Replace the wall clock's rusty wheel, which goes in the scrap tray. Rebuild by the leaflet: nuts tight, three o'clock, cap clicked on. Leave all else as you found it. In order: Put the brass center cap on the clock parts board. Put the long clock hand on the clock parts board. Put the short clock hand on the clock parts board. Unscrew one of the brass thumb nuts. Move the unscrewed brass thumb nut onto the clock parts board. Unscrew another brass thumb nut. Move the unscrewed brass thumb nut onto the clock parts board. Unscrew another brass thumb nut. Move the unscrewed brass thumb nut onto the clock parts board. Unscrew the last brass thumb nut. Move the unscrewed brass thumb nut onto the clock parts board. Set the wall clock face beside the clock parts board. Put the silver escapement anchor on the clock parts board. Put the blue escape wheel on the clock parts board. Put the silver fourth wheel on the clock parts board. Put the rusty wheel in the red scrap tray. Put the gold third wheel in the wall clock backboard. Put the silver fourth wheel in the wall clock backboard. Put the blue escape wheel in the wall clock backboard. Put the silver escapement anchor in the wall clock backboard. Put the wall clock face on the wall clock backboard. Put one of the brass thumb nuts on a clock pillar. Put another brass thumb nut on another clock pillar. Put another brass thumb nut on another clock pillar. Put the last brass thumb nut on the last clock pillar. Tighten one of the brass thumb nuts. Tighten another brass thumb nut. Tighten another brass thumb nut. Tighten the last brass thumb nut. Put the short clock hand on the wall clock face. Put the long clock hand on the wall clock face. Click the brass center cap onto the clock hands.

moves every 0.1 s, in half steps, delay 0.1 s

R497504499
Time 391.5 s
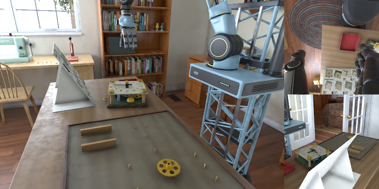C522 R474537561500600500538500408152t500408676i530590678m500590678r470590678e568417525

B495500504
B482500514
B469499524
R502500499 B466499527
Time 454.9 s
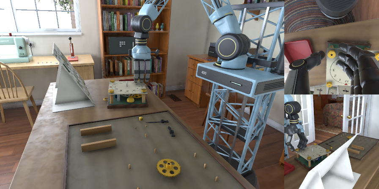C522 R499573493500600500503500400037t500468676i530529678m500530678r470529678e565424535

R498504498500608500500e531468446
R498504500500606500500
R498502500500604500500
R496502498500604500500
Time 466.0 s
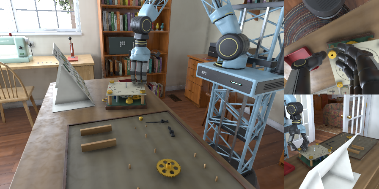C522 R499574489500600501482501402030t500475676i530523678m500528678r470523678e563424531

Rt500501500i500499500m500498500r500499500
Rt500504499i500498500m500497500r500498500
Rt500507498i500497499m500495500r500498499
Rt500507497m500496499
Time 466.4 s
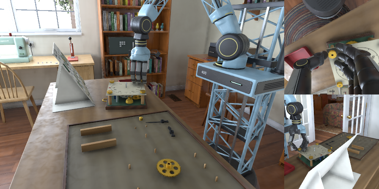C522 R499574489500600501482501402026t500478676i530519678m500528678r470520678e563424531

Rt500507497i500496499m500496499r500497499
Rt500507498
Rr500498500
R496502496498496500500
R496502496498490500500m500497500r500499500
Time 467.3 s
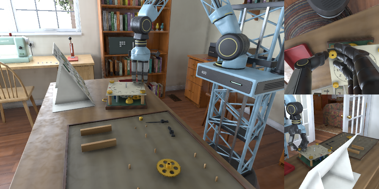C522 R499574489500600500499500400021t500480676i530515677m500525678r470516677e563425533

R498504494500500500500i500499500r500499500
R498504496500472500500m500495499r500499500
R498504498500464498500t500508497m500496499
hold
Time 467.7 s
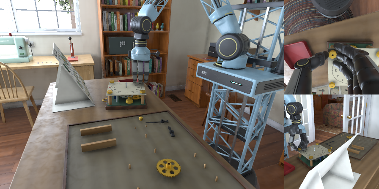C522 R499574489500600500508500400021t500480676i530513677m500525678r470515677e563425535

Rt500506498m500496499
hold
hold
R498496496t500505498i500501500r500501500
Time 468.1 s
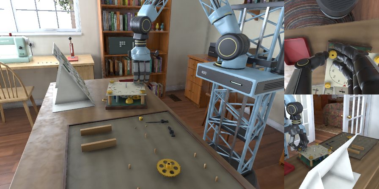C522 R498574489500600500516500401021t500481676i530513677m500525678r470515677e562426536

R498488496m500497499
R498482496
R498480496
R498482498t500497501i500504501m500495501r500503501
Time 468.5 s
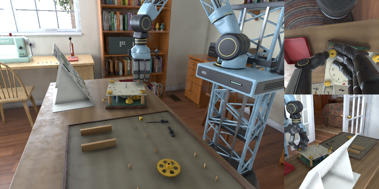C522 R499572489500600500517500401017t500483675i530514677m500523677r470515677e564425536

R498482498
hold
R496498500
hold
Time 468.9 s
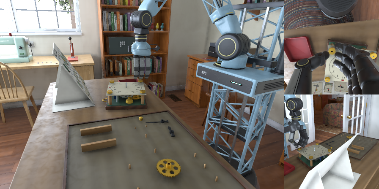C522 R499568489500600501517501401014t500481675i530517678m500519678r470518678e567423535

hold
hold
Rt500496500i500504500m500503500r500504500
Rt500492500i500508500m500507500r500507500
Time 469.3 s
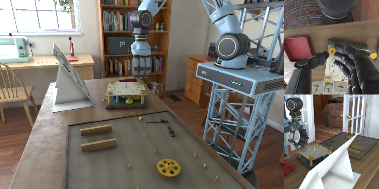C522 R499568489500600500517500401015t500480676i530518678m500518678r470518678e567423535

Rt500489500i500510500m500510500r500510500
Ri500508500r500508500
Rm500505500
hold
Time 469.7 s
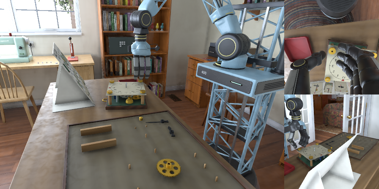C522 R499568489500600500517500401034t500470676i530527678m500528678r470527678e567423535

R498504498500510500500i500501500
R498504498500530500500e535480484
R498502498500558500500
R496502500500584500500
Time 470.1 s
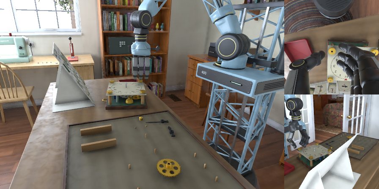C522 R499568489500600500503500400036t500469676i530529678m500529678r470529678e567423534

R496502498500602500500
R496504498500608500500e537468444
R498504500500604500500
R498504500500600500500
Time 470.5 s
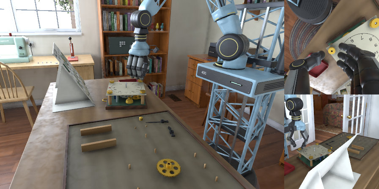C522 R499568489500600500438500422036t500469676i530529678m500529678r470529678e569419524

R496502500500584500500
R496502498500560500500
R498502500500534500500
hold
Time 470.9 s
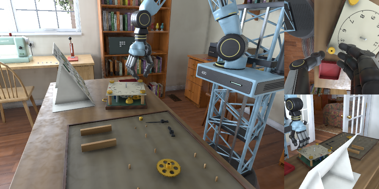C522 R498567489500600500407500464036t500469676i530529678m500529678r470529678e569417516

R498504498
hold
hold
hold
hold
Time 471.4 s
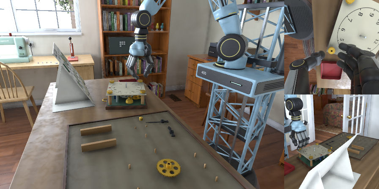C522 R499567489500600500406500466036t500469676i530529678m500529678r470529678e570417516

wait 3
R498516498e516492503
R498530498e506498506
R498538498e502500506
R496532498t500502500i500499500m500498500r500499500e506498502
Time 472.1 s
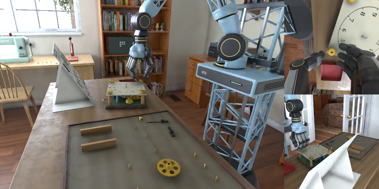C522 R499571489500600500406500466036t500469676i530529678m500529678r470529678e567418517

R498520498t500505500i500495500m500494500r500495500e514494499
Rt500508500i500492500m500491500r500492500e522488497
Ri500490500m500495500r500490500
Ri500495500m500495500r500496500
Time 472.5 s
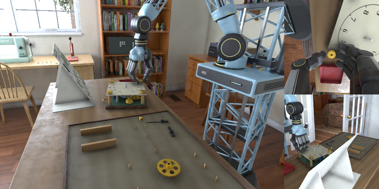C522 R499574489500600500406500466026t500474676i530523678m500523678r470523678e564419517

Rt500505500i500496500m500499500r500496500
Rt500502499i500501500m500498499r500501500
Rt500505498i500499499m500496498r500499499
Rt500506497i500498499m500494498r500498499
R496504498500494500500i500498499r500498499
R496504498500486500500t500506498m500494499r500498500
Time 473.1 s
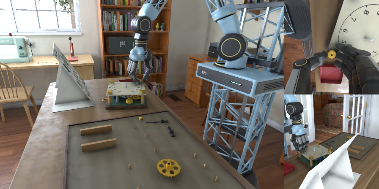C522 R499574489500600500406500466022t500477675i530519677m500522678r470519677e564419517

R496504498500468500500i500499500
R496504498500450500500
R496504498500432500500
R498504500500420500500e524500537
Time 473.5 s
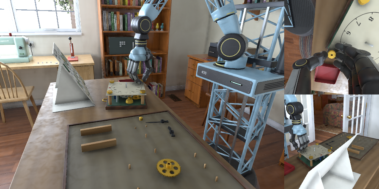C522 R499574489500600500415500447021t500477675i530517677m500522678r470517677e564420520

R498504498500412500500
R498504498500412498500
R496504498500412498500e521506545
R498504498500414500500
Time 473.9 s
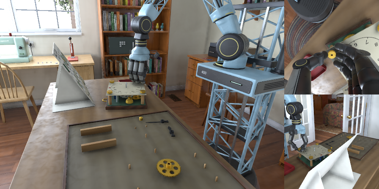C522 R499574489500600500458500409021t500477675i530517677m500522678r470517677e563422528

R498504500500424500500
R498504498500438500500e524504537
R496504498500462500500
R498504500
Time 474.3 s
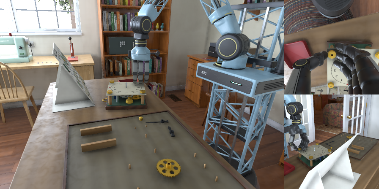C522 R499574488500600500511500401021t500478675i530517677m500522679r470517677e562426536

hold
Rt500503499
hold
R498500498t500504499
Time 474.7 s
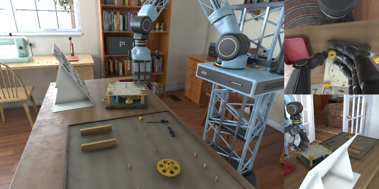C522 R499574489500600500517500402021t500478675i530517677m500523679r470517677e562427538

R498494498
R498486498m500493498
R498482498
R496480500t500503499m500494498r500501500
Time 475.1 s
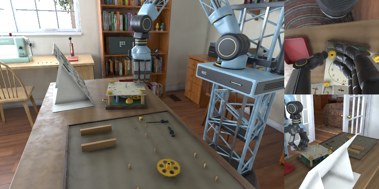C522 R499572488500600500517500401021t500478675i530517677m500523679r470517677e564426537

R496480500t500502499i500501500
R496486500
R498494498
hold
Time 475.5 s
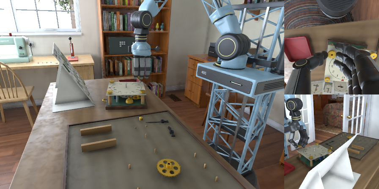C522 R499568488499600500517500401022t500477675i530518677m500522678r470518677e567424536

hold
hold
R498488492500504500500
R501474480500510500500
R507474448500526500500
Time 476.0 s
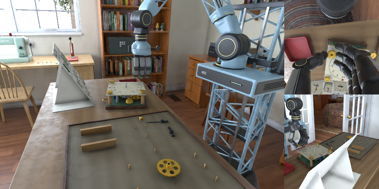C522 R499567488500600500516500401022t500477675i530518677m500522678r470518677e568424536

R511486416500540498500e526468437
R514498397500548498500e516470429
R516502395500550500500t500505499i500499500r500499500e514472427
R518504399500552500500t500506499m500494498e516474429
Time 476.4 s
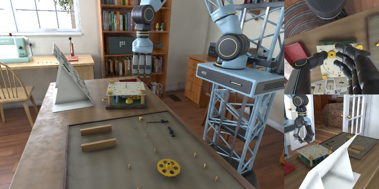C522 R501563474500600500492500400022t500477675i530518677m500522678r470518677e568420525

R518502399500550500500i500498500m500493498e518478433
R516502399498550500500t500507498m500492498r500499500e518480437
R516502401498550500500
R516502401498550500500t500507498i500498500m500491498r500498500
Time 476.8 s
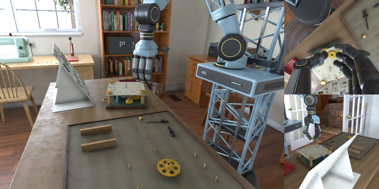C522 R506563454500600501458501409021t500478676i530517677m500523679r470517677e564418511

R516502401498548500500m500490497
R516502401498548500500
R516504401500550500500
R516504399500550500500e511494447
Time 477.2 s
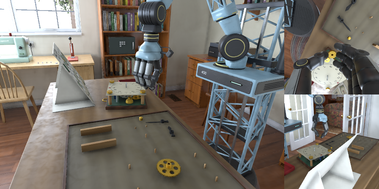C522 R510563435500600501429500429021t500479675i530515677m500523679r470515677e561418498

R518502399500550500500e511494449
R518502399498550500500e513494447
R518502395498550500500e515494443
R518504393498552500500e515498441
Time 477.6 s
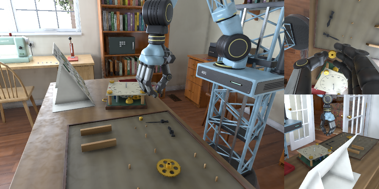C522 R513562415500600501409501458021t500479675i530515677m500523679r470515677e557420486

R518506393500554502500e513500439
R518516395500554502500
R518534399500550500500m500488496r500499499
R515560413498542500500
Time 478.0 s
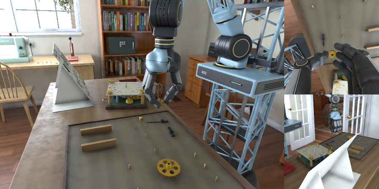C522 R518564393500600501400500494021t500479675i530515677m500523679r470515677e554424471

R510584432498532500500
R506596460498520502500
R503594482e484526461
R500576496498502502500
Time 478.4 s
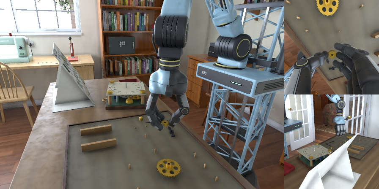C522 R520578379501600501402500519021t500479675i530515677m500523679r470514676e547432456

R498554500
R498536500
R498524500t500504499m500493498
R498514500500500500500t500501500m500498500
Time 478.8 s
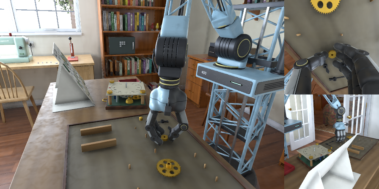C522 R520590379500600500402500520021t500479675i530515677m500523679r470514676e543438451

Rt500499500m500501500
R498508500i500501500r500501500
Ri500502500m500502500r500502500
Rt500499500
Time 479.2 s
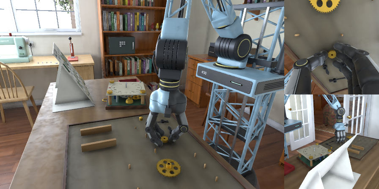C522 R520591379500600500402500520023t500477676i530515677m500523678r470514676e542438450

Rt500496500i500505500m500505501r500505500
Rt500491500i500511500m500509500r500510501
Rt500489500i500511501m500510500r500511501
Rt500489500m500510500r500509501
Rt500491501i500504501r500505501
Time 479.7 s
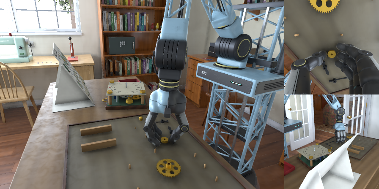C522 R520591379500600500402500520033t500472675i530524677m500528678r470523677e542438450

Rm500505501
Rt500498501m500502501
Rt500503500i500501500m500499500r500499500
Rt500507499i500498500m500496500r500497500
Rt500509498i500497499m500495499r500496499
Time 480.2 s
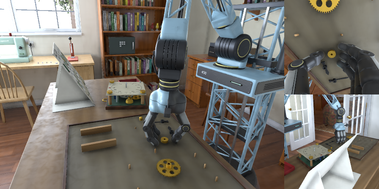C522 R520591379500600500402500520043t500466676i530527678m500533678r470528678e542438450

Rt500508498
Rt500499501i500503501m500497501r500503501
Rm500498501r500504501
Ri500505501
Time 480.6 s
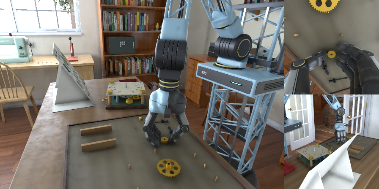C522 R520591379499600500402499520033t500472675i530526677m500529678r470526678e542438450

Ri500504501
hold
R500494498t500498500i500503500
R500476500t500497500
R498444502500502500500i500501500
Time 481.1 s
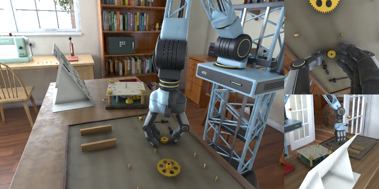C522 R520590379500600500402500520035t500470676i530529678m500528678r470528678e543438450

R496416508500508500500t500499500i500499500m500501500
R491402524500520500500e567432562
R486402541500536498500
R480418565500556498500
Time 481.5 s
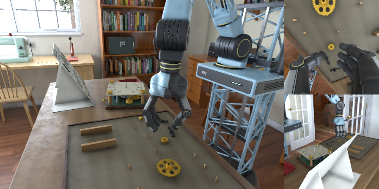C522 R520575381499600500403499526037t500468676i530530678m500529678r470528678e550430457

R475438583500574498500
R472462599502588498500
R470480606502594498500
R470494610500596498500
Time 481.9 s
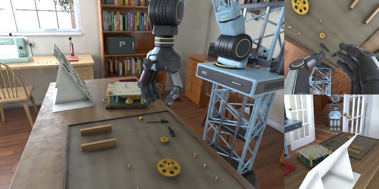C522 R516561396499600500426500567037t500468676i530529678m500529678r470528678e562420467

R468500610500598500500e562468544
R468502612502598500500e556472541
R470504612502596500500
R470504610502596500500
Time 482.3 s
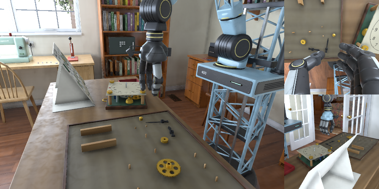C522 R510560419500600499486501599037t500468676i530529678m500529678r470528678e570415474

R468504610502596500500
R470512602502592498500
R473522593502584500500
R480534563502558500500
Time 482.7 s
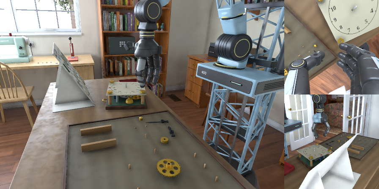C522 R504561441500600499550501586037t500468676i530529678m500529678r470528678e574413478

R490542531502526500500
R496534508502506500500
R498518498
hold
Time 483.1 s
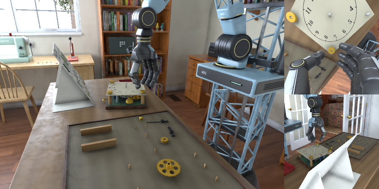C522 R502567450500600500571500570037t500468676i530529678m500529678r470528678e570415478

hold
hold
R496516500
R496528500t500501500i500498500m500498500r500498500
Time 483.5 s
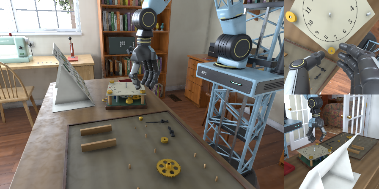C522 R502568449500600500571500570037t500468676i530529678m500529678r470528678e570415478

R496536500t500505500i500495500m500495500r500495500
R498532498t500508500i500491500m500491500r500492500e503498510
R500520500500498500500t500511500i500489500m500489500r500490500
R498510500500496500500t500510500i500495500m500495500r500495500
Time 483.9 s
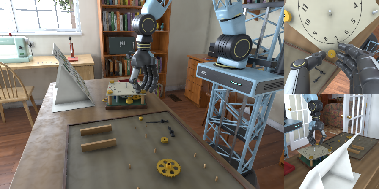C522 R502573449500600500571500570026t500473676i530524678m500523678r470523678e565417477

R498504500500492500500t500504500i500495500m500500499r500495500
R498504498500490500500t500502499i500499500m500497499r500499500
R498504500500482500500t500507497i500496499m500493498r500497499
R498504500500474500500t500512495i500494498m500489497r500495498
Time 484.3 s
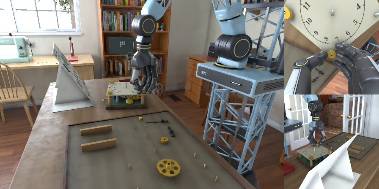C522 R502574449500600500567500574021t500477676i530518678m500522678r470518678e565417478

R498504500500460500500t500513494i500494497r500494497
R498502500500446498500t500514495i500494498m500488497r500494498
R498502500500424498500i500497499
R498504500500408500500
